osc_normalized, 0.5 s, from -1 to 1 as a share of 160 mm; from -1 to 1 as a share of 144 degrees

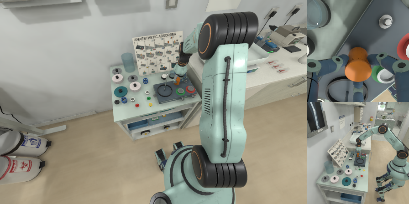R 503 -184 85, 0 0 -100, -100 -1 0, 34, tips 0 -25 145, 22 13 145, -21 13 145. Base. Head -20 59. Camera 37 187 681, 49 -18 -86, -34 -94 0

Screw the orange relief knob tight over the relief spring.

[0.002, 0.001, -0.001, 0.001, 0.003, -0.053, 0.38, 0.000, -0.180, 0.078, 0.208, 0.127, 0.127, -0.215, 0.118, 0.133, 0.000, 0.000, 0.000, 0.000, 0.000]
